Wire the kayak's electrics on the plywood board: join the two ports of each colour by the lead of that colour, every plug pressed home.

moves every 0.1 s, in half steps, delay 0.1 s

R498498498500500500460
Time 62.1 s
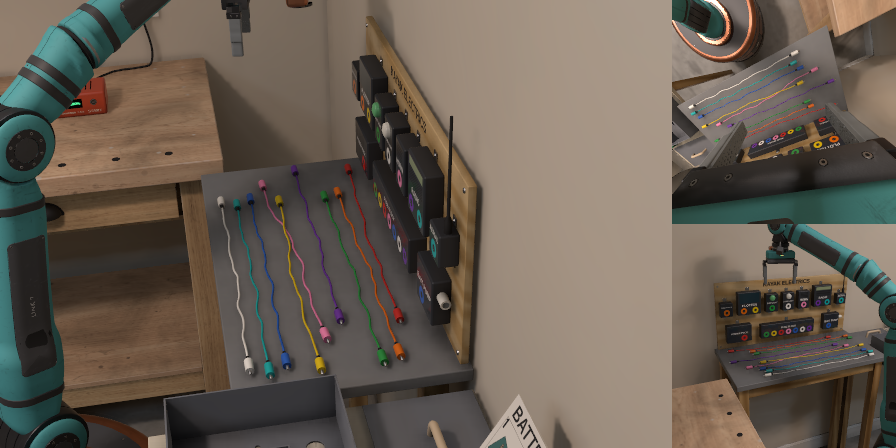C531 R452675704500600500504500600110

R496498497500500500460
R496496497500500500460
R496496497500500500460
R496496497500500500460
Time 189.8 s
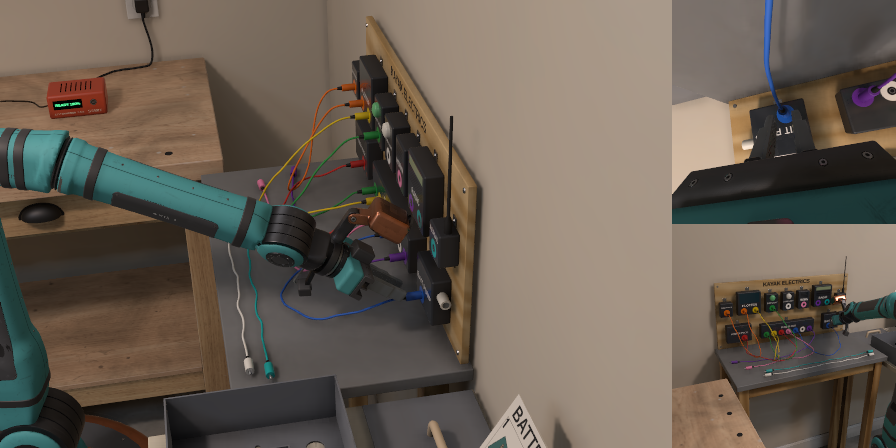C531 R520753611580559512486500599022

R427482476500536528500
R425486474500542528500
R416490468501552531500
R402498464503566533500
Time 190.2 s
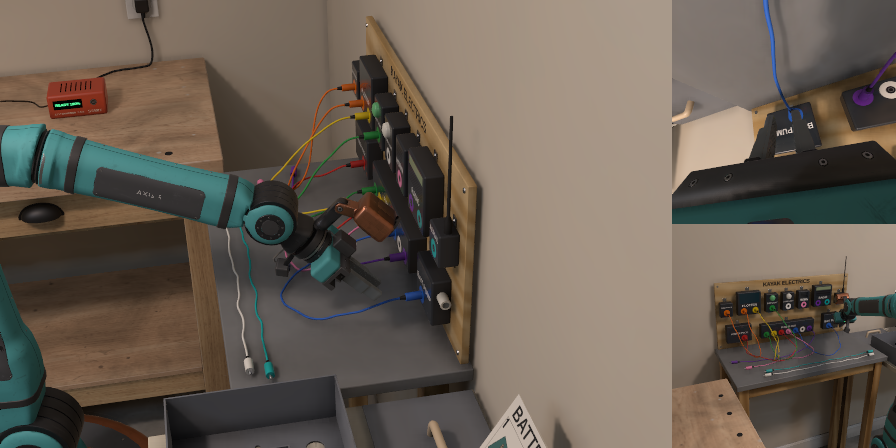C531 R509750608571570499503499600022

R389502458505580533500
R374504453506594525500
R362504450504602515500
R352504450494608499500
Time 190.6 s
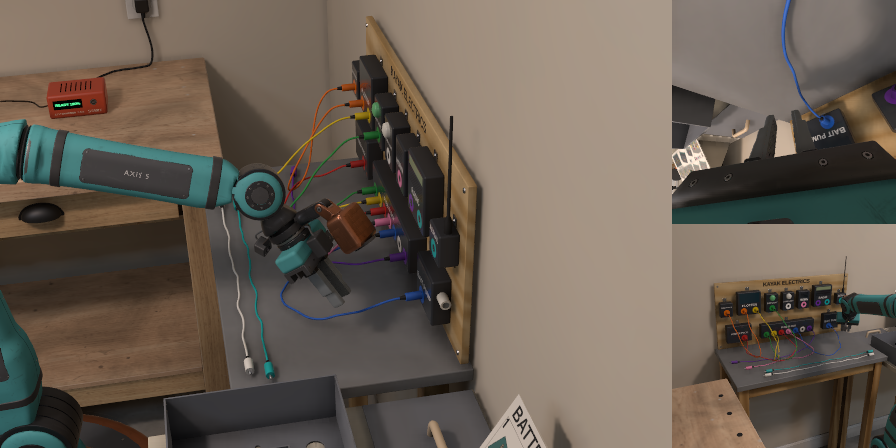C531 R494751602554581477541499591022

R350504450484608487500
R354506450473606479500
R360510451463600476500
R377516456459588479500
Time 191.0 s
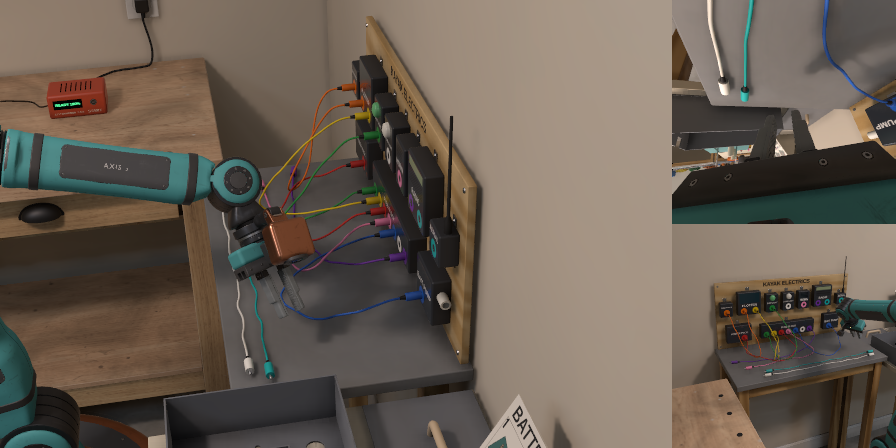C531 R472752595537576446582500557022

R397524461458574483500
R428534468467552489500
R453542474477534494500
R474544484
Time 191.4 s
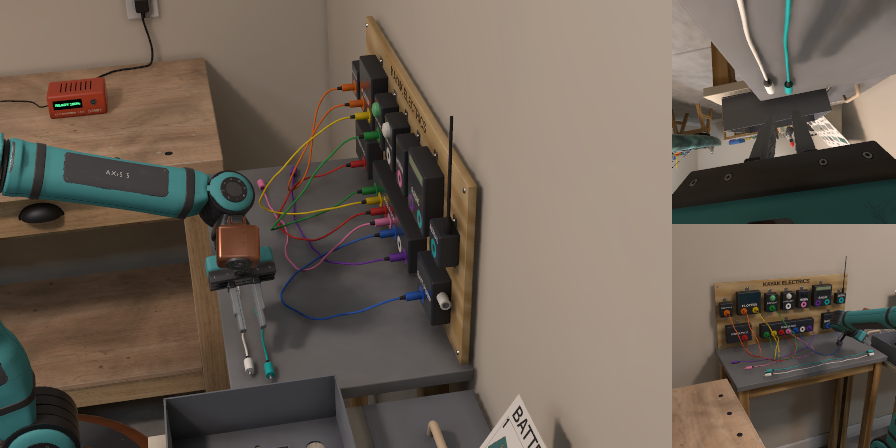C531 R458756589519560422597499524022

R487542490
R495536495
R496528497
R498516498
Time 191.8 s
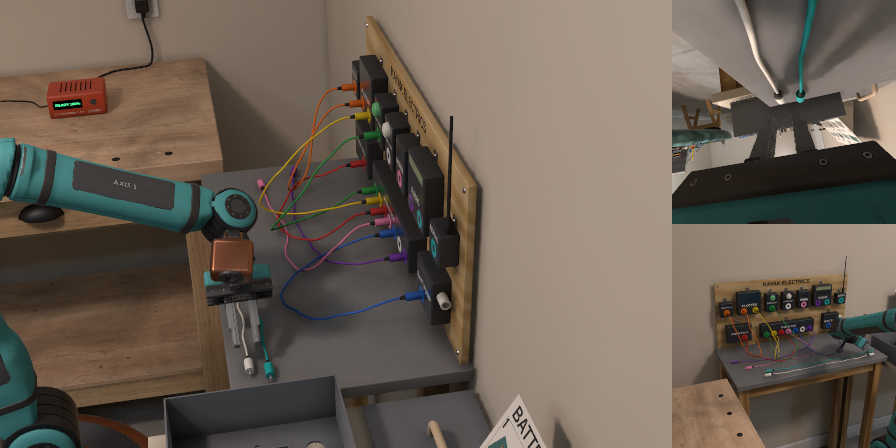C531 R456762587515557419598500519022

hold
R498502500
hold
hold
R499504494
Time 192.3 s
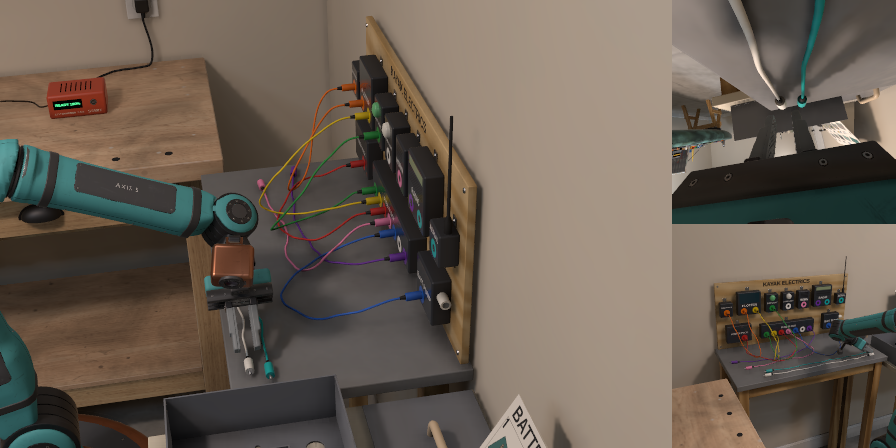C531 R456764587515557419598500519022

R500512488
R501522484
R501528482
R500528486
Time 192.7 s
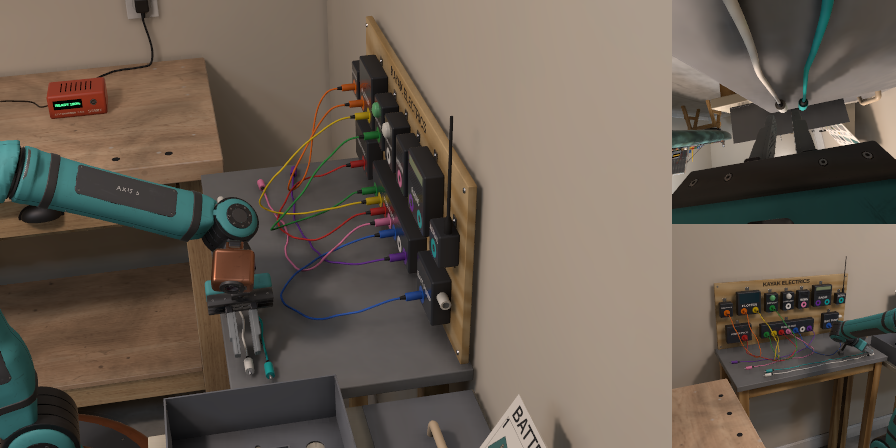C531 R456766585515557419598500519022

R499524492
R498516498
hold
hold
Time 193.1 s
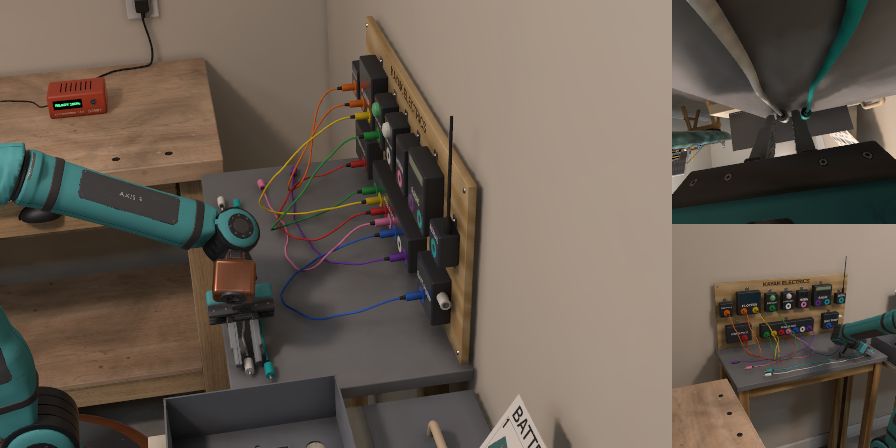C531 R456769584515557419598500518022

R498500500500500500478
hold
hold
hold
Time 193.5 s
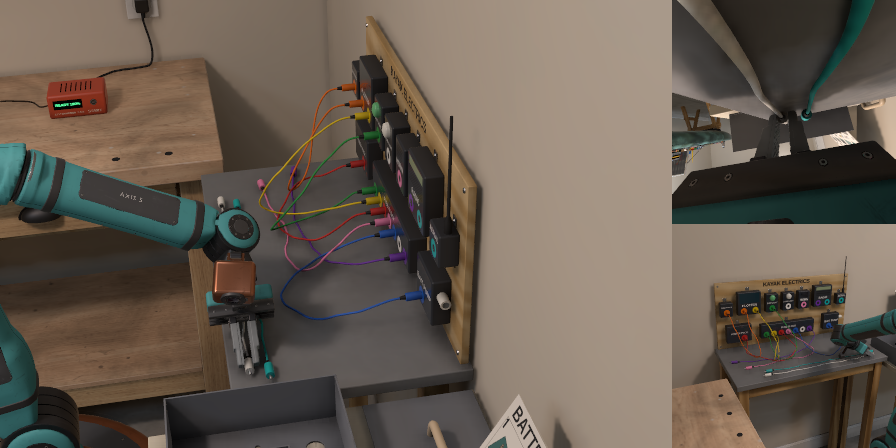C531 R456770584515557419598500519014

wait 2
R498484500
R500466502
R508432511500492500500
R520400527500482500500
R542378553500462500500
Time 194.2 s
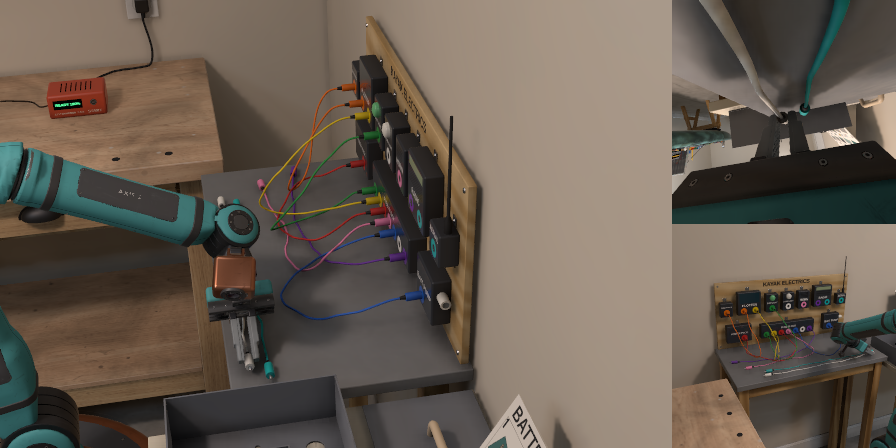C531 R456766584515557419598500519013

R562370581500444498500
R586382609498424498500
R602398634498408498500
R617426654498394498500
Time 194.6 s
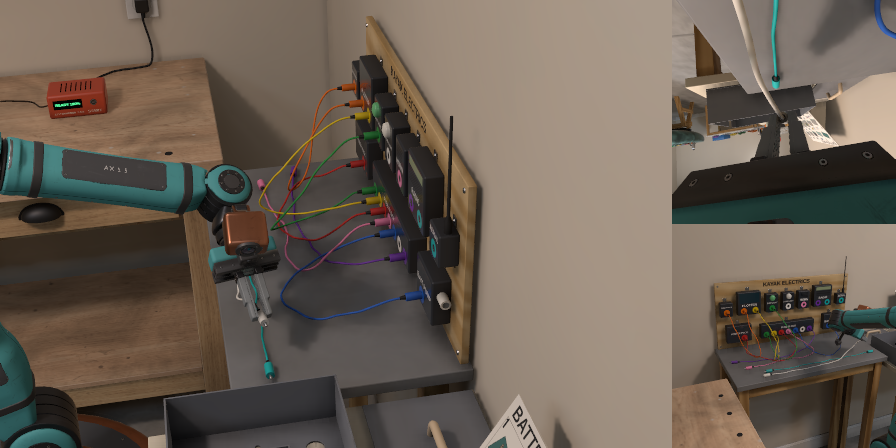C531 R464749594533557425591500540013

R625450668498386498500
R628482674501380496500
R626510676501380496500
R621538669501386494500
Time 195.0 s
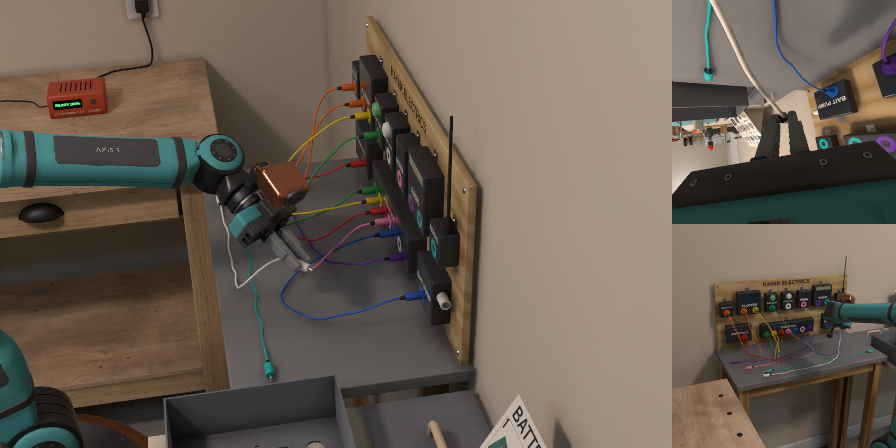C531 R482740617567557452558501581013

R612556658503394494500
R602570636503410494500
R591576612503424496500
R576564579503448496500
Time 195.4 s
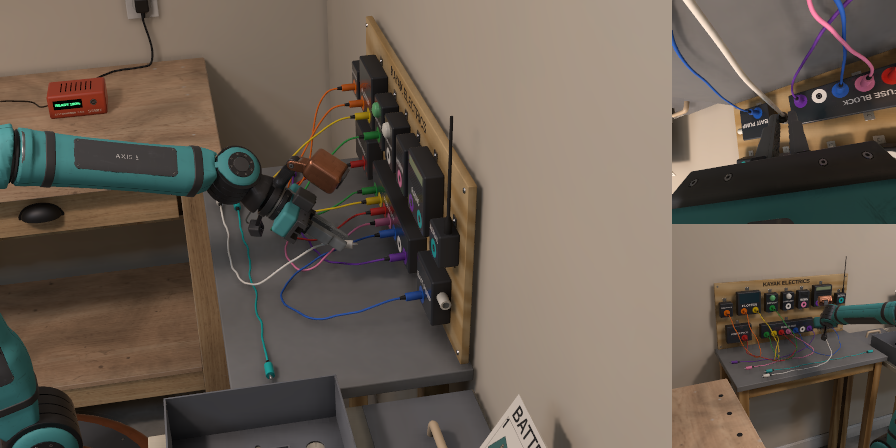C531 R499747641583556494507501600013

R563550551502468498500
R548530528502484498500
R538516514
R529506507
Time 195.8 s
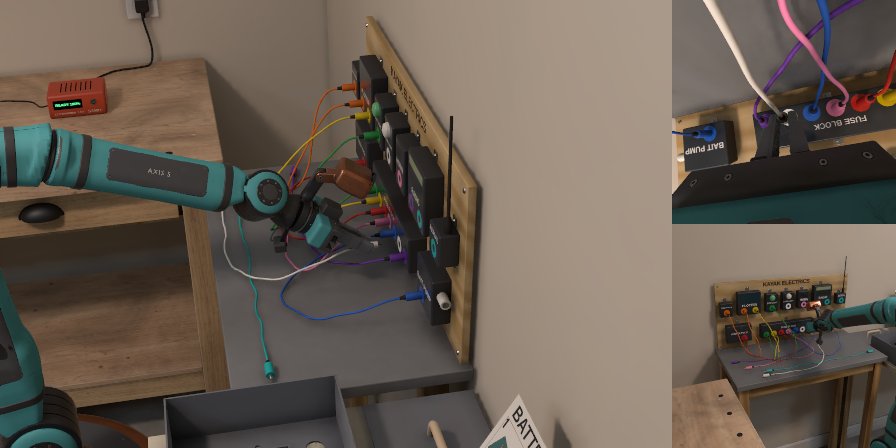C531 R510755651582555513484500599013

R522500503
hold
hold
hold
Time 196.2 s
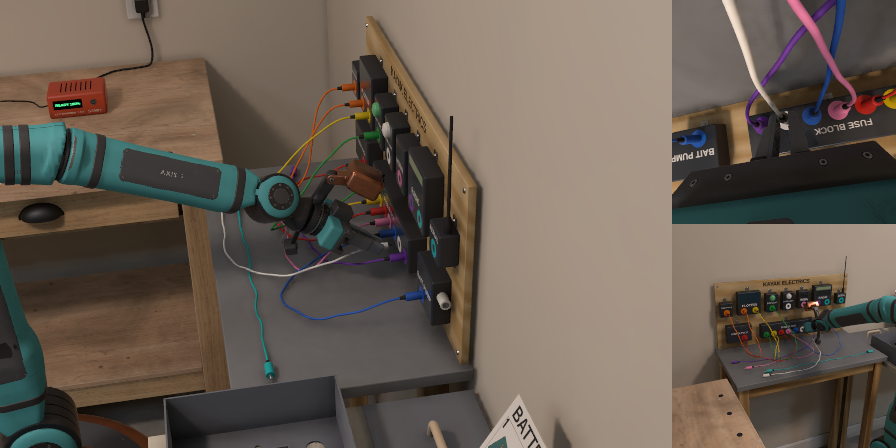C531 R514756652582555514483500599013

hold
R504498501
R508496501
R514496502
R518496503
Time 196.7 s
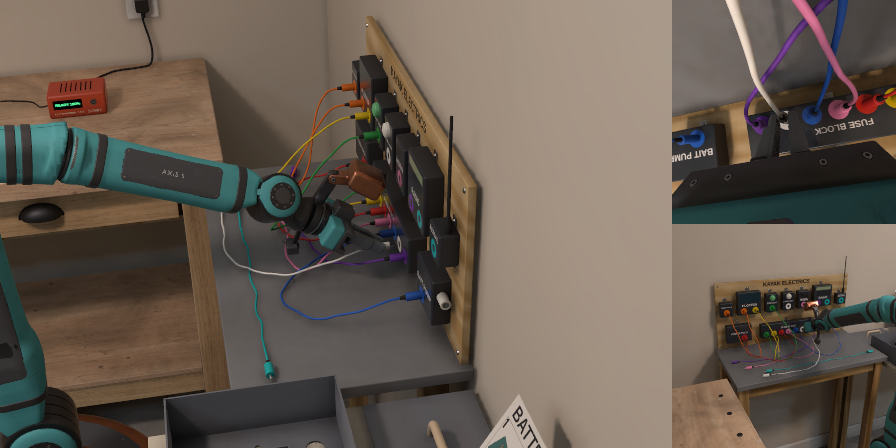C531 R515756652582555514483500599013

R520498503
R522498503500498498500
R522498503
R522498503501500496500
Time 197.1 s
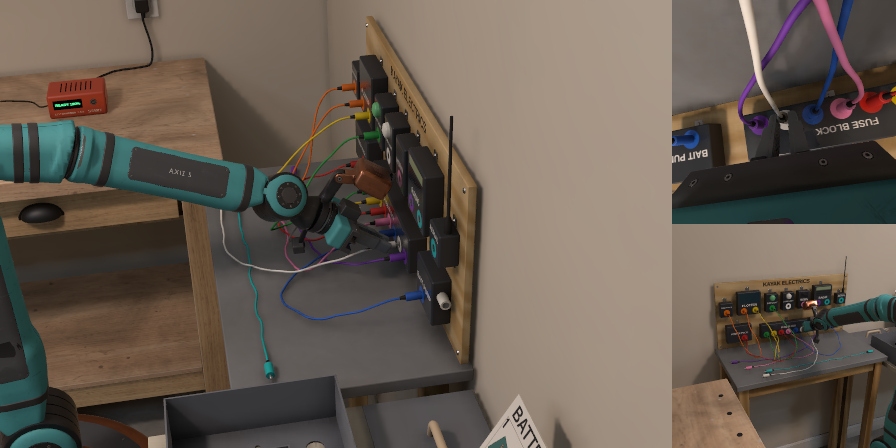C531 R517756653582555514483500599013

R522498503501500496500
R522500503
hold
hold
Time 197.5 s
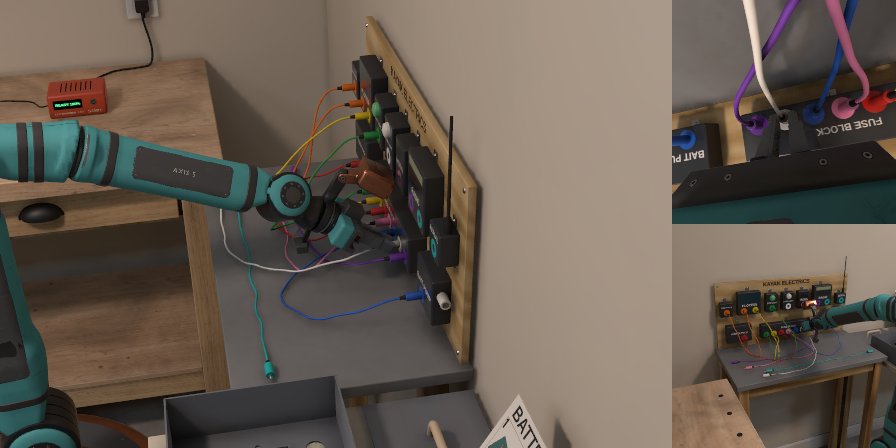C531 R519756653583555514483500599013

R506498501500500498500
R500496500500500500500
R498496500
hold
hold
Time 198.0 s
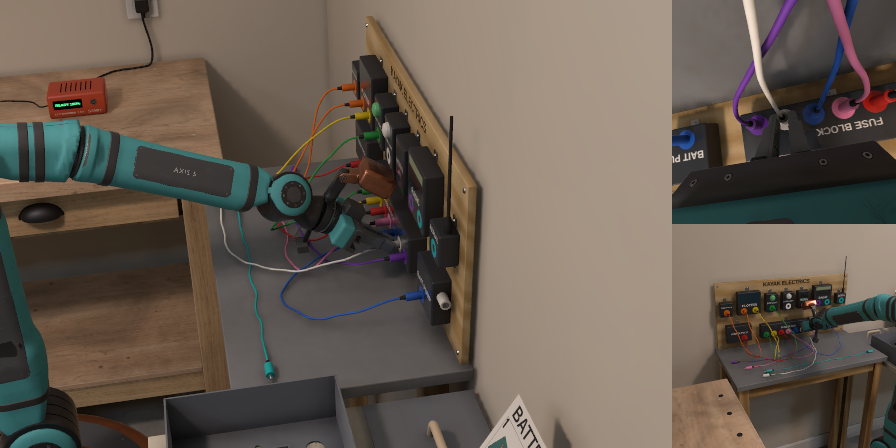C531 R519756653582555514483500599013

hold
hold
R500496500500498500510
R500496500500498500509
hold
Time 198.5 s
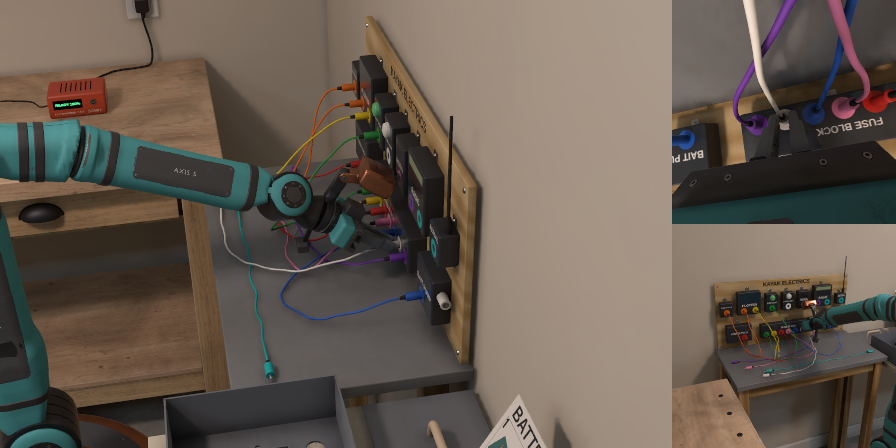C531 R519756653582555514483500598023

hold
R492492497
R483486495
R460470498500498500500
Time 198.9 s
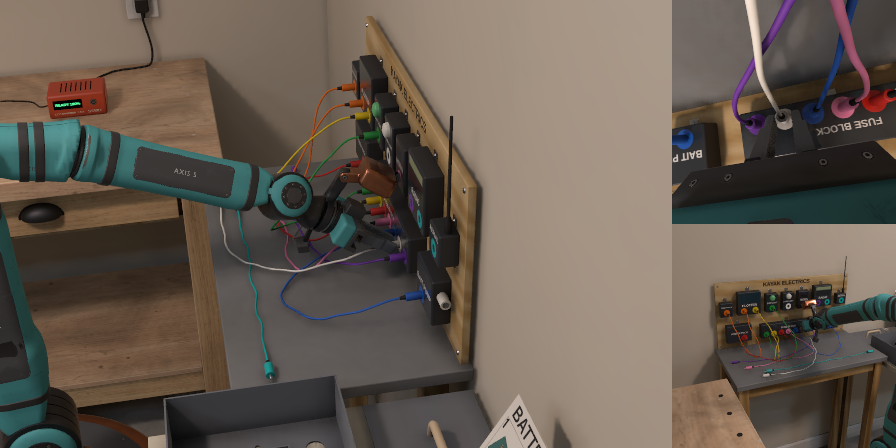C531 R519756653582555515482500598022

R431452503500494500500
R401440512500484500500
R378434527500474500500
R366436541500464500500
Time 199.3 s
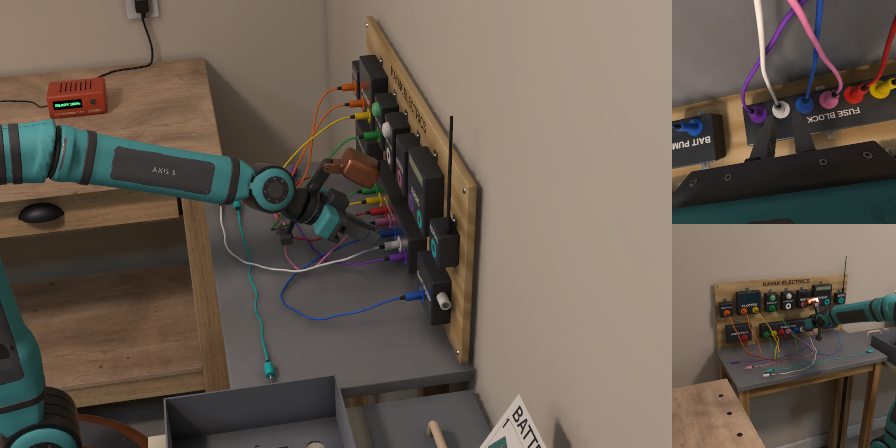C531 R510750653582555518479500598022

R361444557500456500500
R359452569502450502500
R351456583502440502500
R334460601502428502500
